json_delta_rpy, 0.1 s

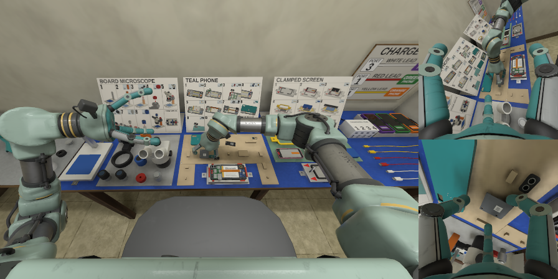R 527 26 30, 21 28 -94, -98 14 -17, 72, tips 0 -44 146, 38 22 147, -38 22 147. L 404 169 331, 36 -90 -26, -92 -38 3, 142, tips 0 82 147, 71 -41 147, -71 -41 147. Base. Head 0 49. Camera 104 1 599, 66 0 -75, 0 -100 0

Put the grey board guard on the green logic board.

{"right": {"position": {"x": -0.1, "y": 0.5, "z": -0.1}}}
